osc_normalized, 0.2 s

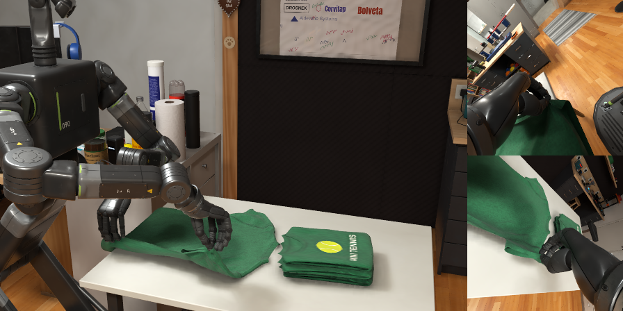R 568 -187 908, 16 -7 -99, 32 95 -2, 0, tips 16 47 121, 22 57 125, 4 55 124, -12 51 122, -28 53 109. L 244 -123 851, 0 -7 -100, 1 100 -7, 0, tips 13 -50 121, 20 -56 126, 3 -56 126, -13 -49 121, -28 -51 109. Base. Camera 985 -1253 1531, -30 90 -32, 95 32 0

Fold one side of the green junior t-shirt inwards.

[0.000, 0.117, 0.082, -0.058, -0.005, 0.059, 1.00, 0.000, 0.000, 0.000, 0.000, 0.000, 0.000, 0.000, 0.000, 0.000, 0.000, 0.000, 0.000, 0.000, 0.000, 0.000, -0.004, 0.039, 0.028, -0.056, 0.013, 0.012, 1.00, 0.000, 0.000, 0.000, 0.000, 0.000, 0.000, 0.000, 0.000, 0.000, 0.000, 0.000, 0.000, 0.000, 0.000, 0.000, 0.000, 0.000, 0.000]
